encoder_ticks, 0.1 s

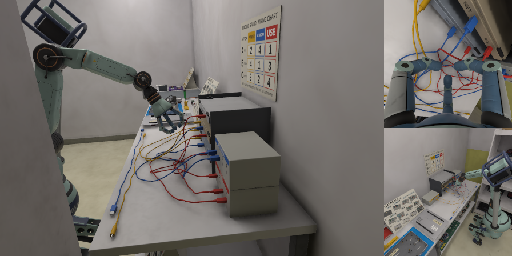R joints -4 -2 104 -22 35 97, 548 -15 137, 51 -17 -84, 12 -96 27, 27, tips 0 -22 133, 18 10 132, -18 10 133. Torso joints 48. Base. Camera 536 -974 448, 8 95 -31, 99 -10 -6
2000,2024,3235,1795,2452,3154,27,0,-22,133,18,10,132,-18,10,133,48,0,0,2048

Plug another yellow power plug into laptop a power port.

2054,2006,3272,1783,2452,3207,27,0,-22,133,18,10,133,-19,10,132,48,0,0,2048
